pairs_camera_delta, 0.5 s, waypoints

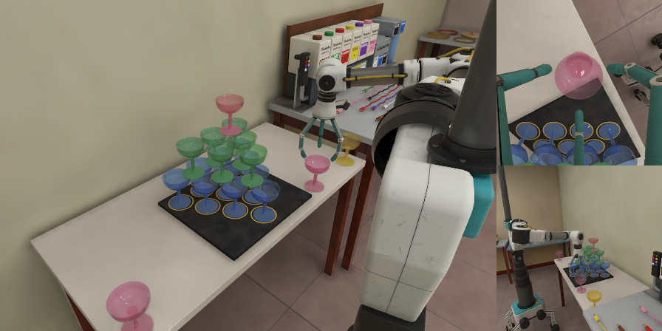R 253 -46 1206, 0 84 55, -22 53 -82, 99, tips 0 -56 199, 48 28 199, -48 27 199. Base. Camera 771, 0 -84 -55

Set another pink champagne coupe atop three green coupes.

position x=-1 y=+21 z=+14 grip=+16 thumb thumb_x=+0 thumb_y=-8 thumb_z=+0 index index_x=+7 index_y=+4 index_z=+0 middle middle_x=-7 middle_y=+4 middle_z=+0 | base forward=+0 left=+0 turn_left=+0.0
